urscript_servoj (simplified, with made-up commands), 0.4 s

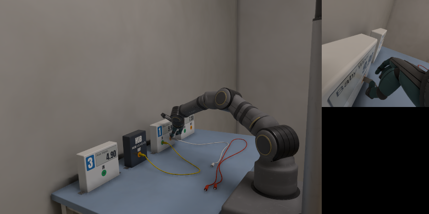R joints 34 59 22 58 109 -44 -60, 644 -322 61, 48 -4 -88, -7 -100 0, 13, tips 14 21 90, 14 58 91, 5 37 62. Torso joints 537. Base. Camera -89 860 489, 56 -81 -18, -83 -56 -5
servoj([0.6018, 1.0298, 0.3876, 1.0153, 1.9099, -0.7649, -1.0399])
rq_move(213)
set_thumb([0.014, 0.021, 0.090])
set_index([0.014, 0.058, 0.091])
set_middle([0.005, 0.037, 0.062])
set_torso([0.537])
set_base([0.000, 0.000, 0.0000])

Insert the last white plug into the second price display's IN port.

servoj([0.6541, 0.8082, 0.2794, 1.3888, 1.6971, -0.4599, -0.6843])
rq_move(211)
set_base([0.000, 0.000, 0.0006])
